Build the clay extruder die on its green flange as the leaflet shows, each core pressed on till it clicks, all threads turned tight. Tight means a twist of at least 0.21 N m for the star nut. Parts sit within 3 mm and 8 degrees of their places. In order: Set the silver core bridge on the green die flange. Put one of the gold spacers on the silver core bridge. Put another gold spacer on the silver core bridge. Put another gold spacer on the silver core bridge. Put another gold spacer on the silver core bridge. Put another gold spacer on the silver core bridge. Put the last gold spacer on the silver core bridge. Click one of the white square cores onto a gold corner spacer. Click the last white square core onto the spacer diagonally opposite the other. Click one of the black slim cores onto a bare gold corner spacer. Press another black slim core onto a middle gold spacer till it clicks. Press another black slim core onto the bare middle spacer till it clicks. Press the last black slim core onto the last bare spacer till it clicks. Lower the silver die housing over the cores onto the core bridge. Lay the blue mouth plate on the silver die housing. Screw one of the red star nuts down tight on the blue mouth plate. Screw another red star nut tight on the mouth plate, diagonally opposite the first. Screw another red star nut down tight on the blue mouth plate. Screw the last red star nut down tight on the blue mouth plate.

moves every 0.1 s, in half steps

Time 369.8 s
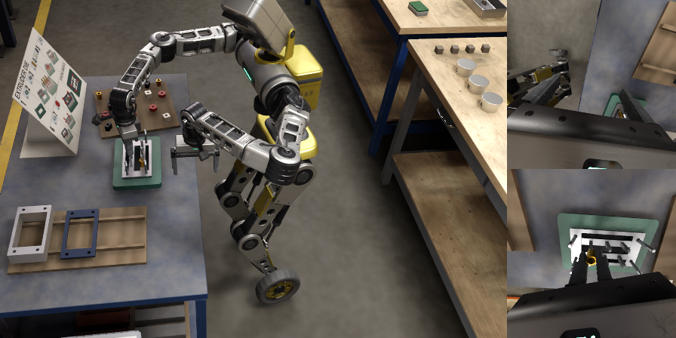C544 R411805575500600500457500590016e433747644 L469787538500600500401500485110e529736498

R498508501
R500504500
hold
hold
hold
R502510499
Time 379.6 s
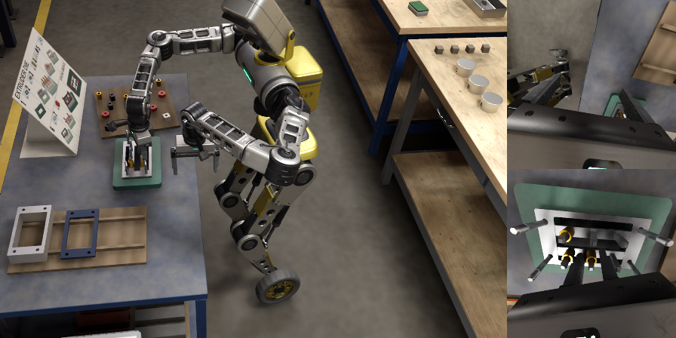C544 R419819586500600500455500589028e429753657 L469787538500600500401500485110e529737498

R500492500
R500470500
R500446500
R498424507
R494422522499502498500
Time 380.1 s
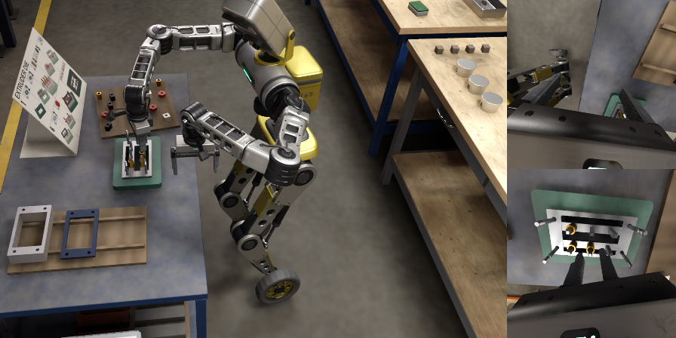C544 R419806587499600500455500589028e428748658 L469787538500600500401500485110e529737498

R483444550499504498500
R472474578500506500500
R463494599500506500500
R460502611502506499500
R460504617502508499500
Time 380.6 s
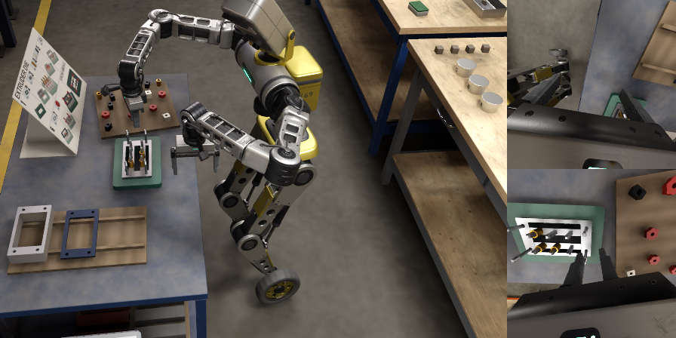C544 R410801611500600500460500592028e427745678 L469787538500600500401500485110e529737498

R460504617502508499500
R459504615499508498500
R459504615499506498500e524502587
R457502615500506500500e529500581
R459502615502508501500e534500578
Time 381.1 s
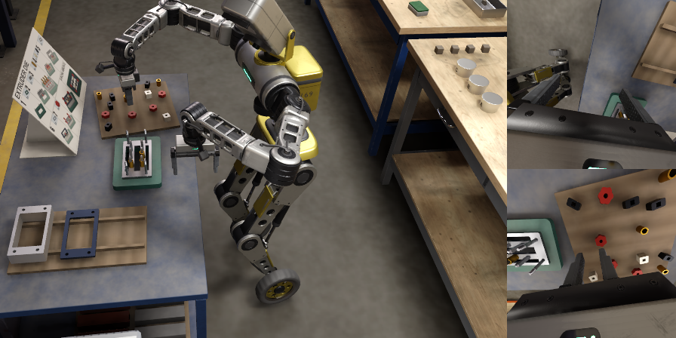C544 R400802639500600499466501594028e433746703 L469787538500600500401500485110e529737498

R459502615502508499500
R460506611500508500500
R463512599500506500500
R472526580502504499500
R484546548502504499500
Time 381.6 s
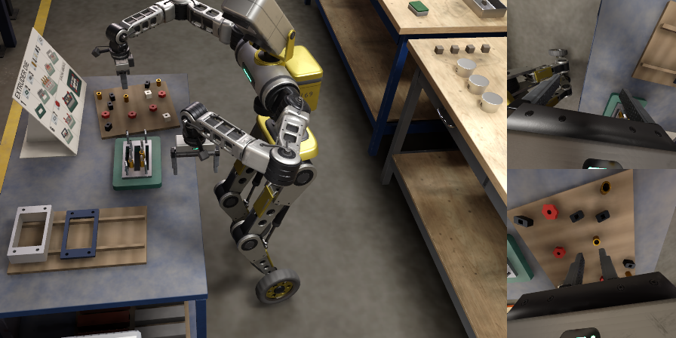C544 R390806667501600500472500596028e441748718 L470787538500600500401500485110e529737498

R492556523
R496546507
R500530500
R501514498
R499504498
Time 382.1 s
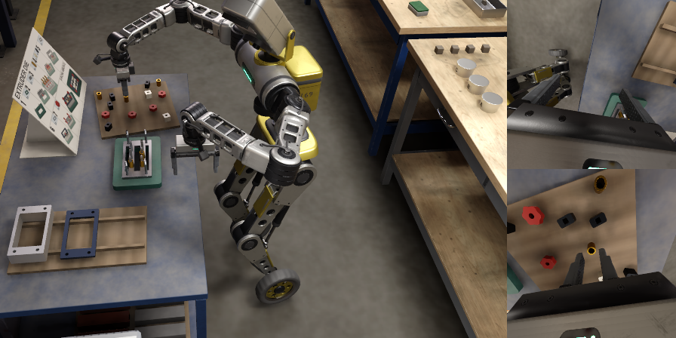C544 R390815669501600500473500596028e441752719 L469787538500600500401500485110e529737498

hold
hold
R500522500498500501503
R500544500
R501546502
R500532500501500502500
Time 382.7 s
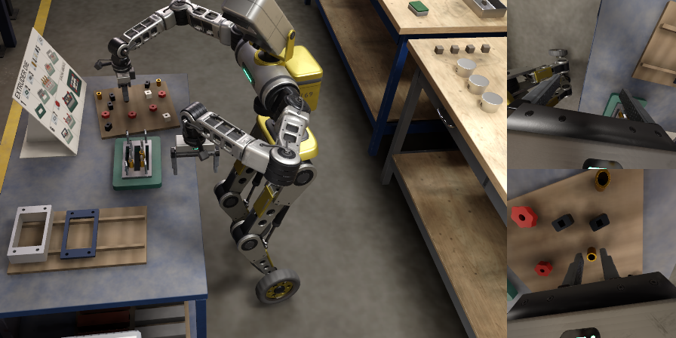C544 R390822669501600499473501596031e441754718 L469787538500600500401500485110e529737498

R500516500
hold
hold
hold
R500500500500500500469
hold
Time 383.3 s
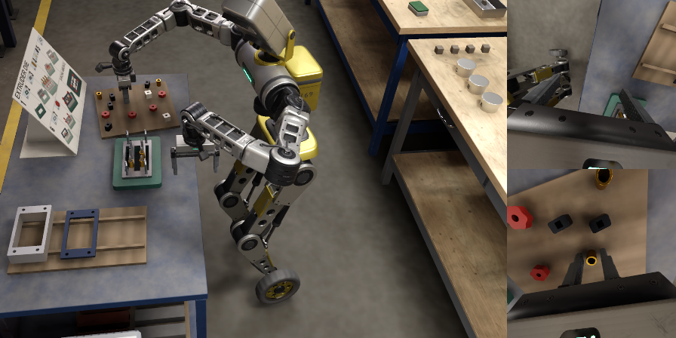C544 R390824669500600500473500596031e441755718 L469787538500600500401500485110e529737498

hold
hold
R500486500
R500460500
R500436494e501472502 Le500502500
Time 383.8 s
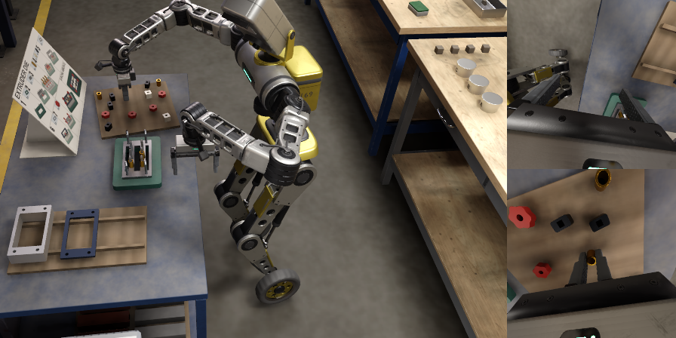C544 R390821669499600500473500596016e441754719 L469787538500600500401500485110e529737498

R503420481
R510426454
R520444422
R525462396
R528470384
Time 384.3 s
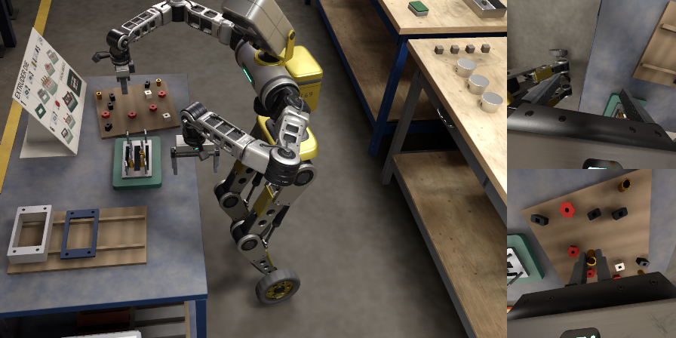C544 R393804653499600500473500596016e437747711 L470787538500600500401500485110e529737498

R529478380
R529486378e465488412
R528494376e470490407
R530498376e478490404
R531500378
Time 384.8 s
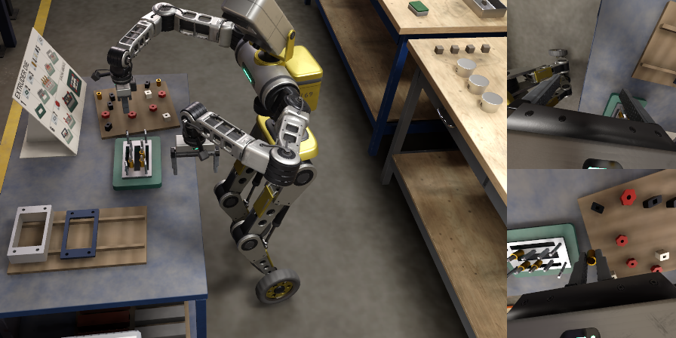C544 R401801621500600500473500596016e428744688 L469787538500600500401500485110e529737498

R529498378
R529500380
R528500384
R523508402
R518520429
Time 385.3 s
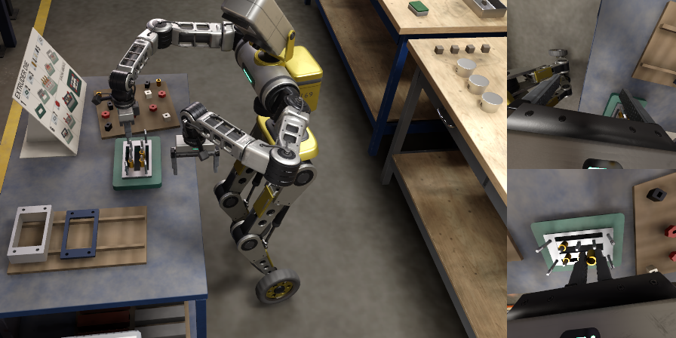C544 R408801592500600500473500596016e428745659 L469787538500600500401500485110e529737498

R509526458
R503522481
R501514496
R500508500
hold
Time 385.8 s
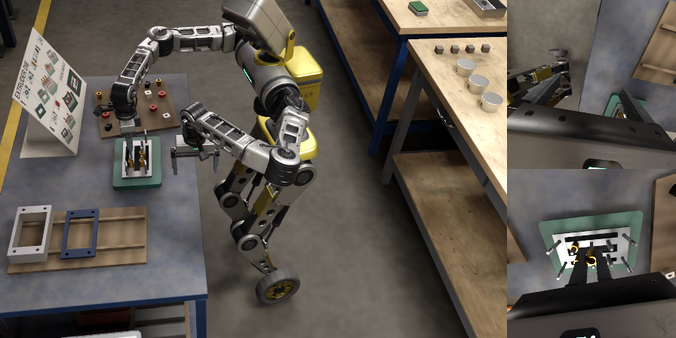C544 R410806584500600500473500596016e429748654 L469787538500600500401500485110e529737498

hold
R500500500
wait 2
R500510500
R500522500
R500538500
R500544500
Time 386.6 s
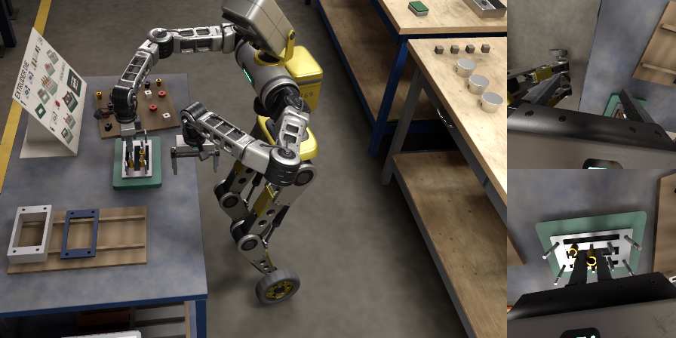C544 R410809584500600500473500596016e429750654 L470787538500600500401500485110e529737498

R500544500499500498500
R500536500
R500528500
R500518500
R500510500
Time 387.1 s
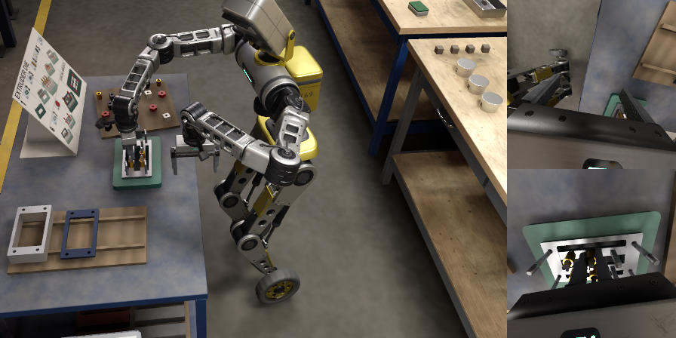C544 R410819584500600500473501596016e430755653 L469787538500600500401500485110e529737498

hold
hold
R500500500
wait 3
R500500500500500500512
hold
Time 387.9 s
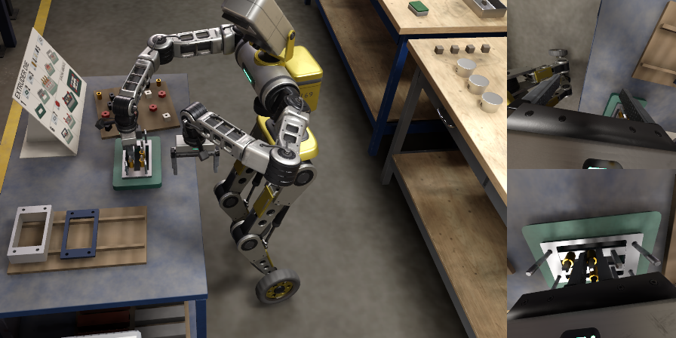C544 R410819584500600500473501596028e430755653 L470787538500600500401500485110e529737498

hold
hold
hold
R500482500
R500458500
R501432504
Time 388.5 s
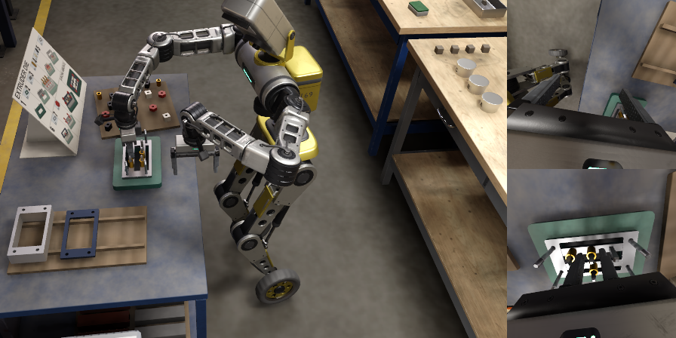C544 R410815584500600500473500596028e429753653 L469787538500600500401500485110e529737498

R501416510
R502430537
R504460567502500499500
R506486596502502499500
R506496612
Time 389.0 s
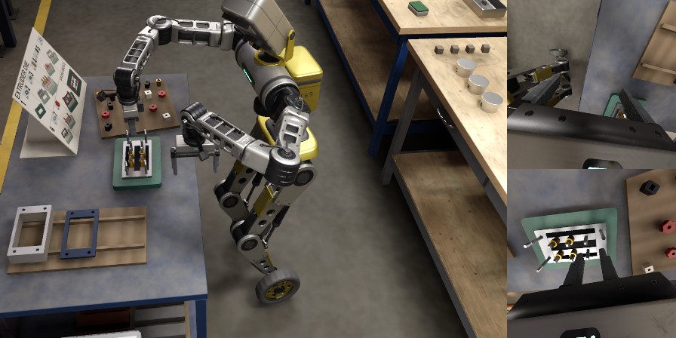C544 R411801600500600500473500596028e427745668 L469787538500600500401500485110e529737498

R508502620
R509504622499502498500
R509504622
R507504625502502499500
R507504625502502499500
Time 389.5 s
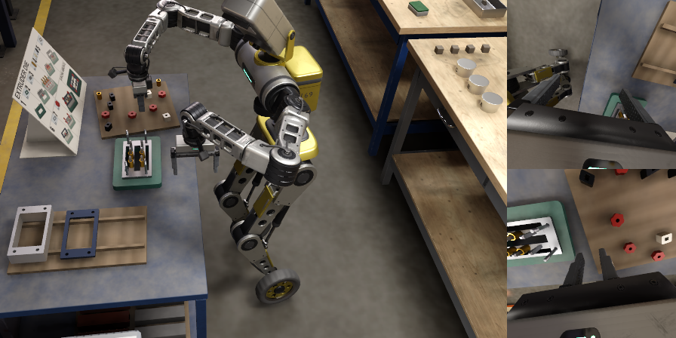C544 R413802633500600500475500597028e431746700 L469787538500600500401500485110e529737498

R507502625e552500608
R509502622501502498500e559502600
R509502622502504499500e568506595
R507504623
R507504623
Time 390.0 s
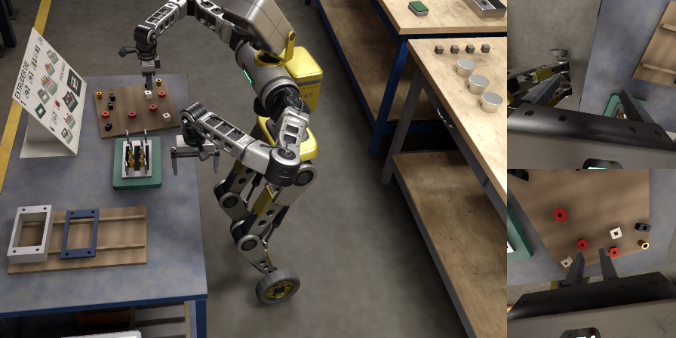C544 R415802666500600500477500597028e448748727 L470787538500600500401500485110e529738498

R507502623501502498500
R509504622
R508508612500502500500
R506516596
R503536565
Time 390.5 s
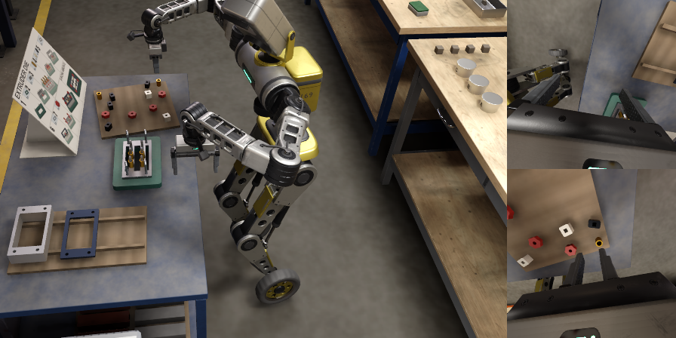C544 R417805695500600499478501598028e470752742 L470787538500600500401500485110e529737498

R501554535502502499500
R499552513
R501538502
R500522500
hold
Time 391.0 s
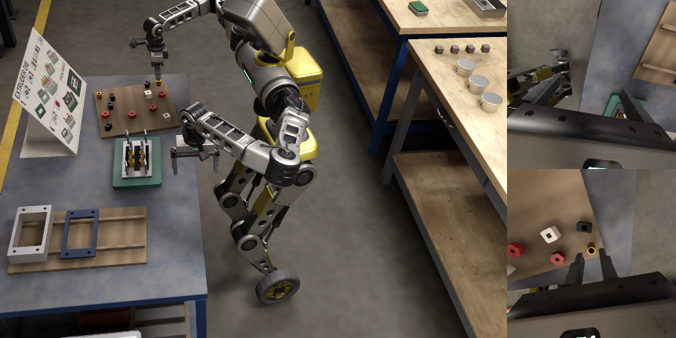C544 R417815697500600500479500598028e473753743 L470787538500600500401500485110e529737498

R500502500
hold
R500500500
hold
R500500500500500500503e498486499 Le498490501
R500518500
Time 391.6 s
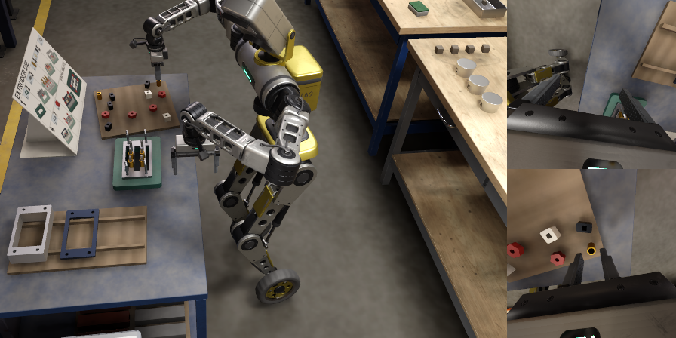C544 R417815697500600500479500598031e472752743 L469787538500600500401500485110e529737498

R502540499
R502544499
R500532500501498502500
R500520500
hold
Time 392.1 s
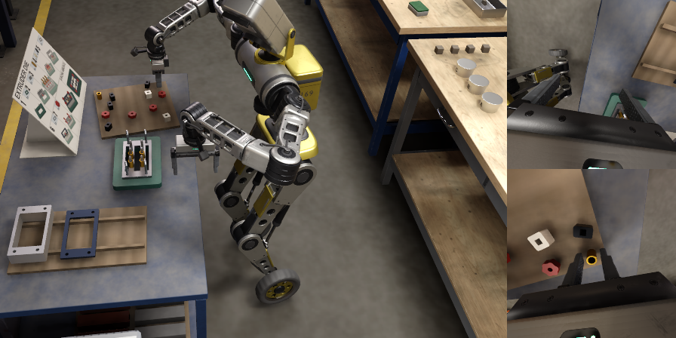C544 R418824697500600501478499598031e471752742 L470787538500600500401500485110e529736498

hold
hold
R500498500500500500469
hold
R500500500
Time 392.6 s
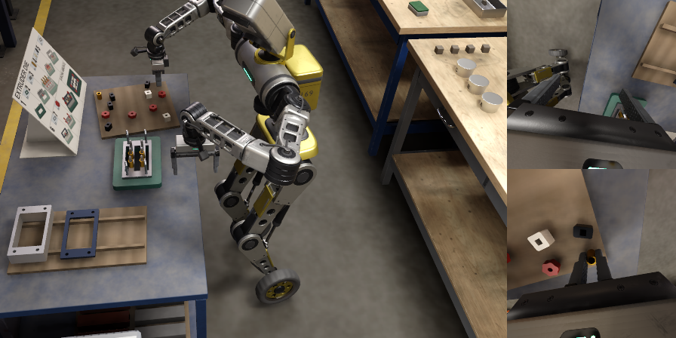C544 R418824697500600500478499598016e471752742 L469787538500600500401500485110e529736498

hold
R500490500
R500466500
R501442496
R500424484
R500424461
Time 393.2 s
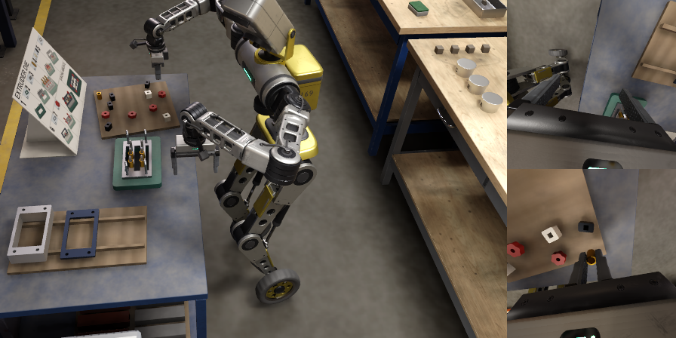C544 R418813696500600500478499598016e472751743 L470787538500600500401500485110e529736498

R500442423
R500464394
R500472378e416488444
R500476373498502499500e411484433
R500482373e415480426
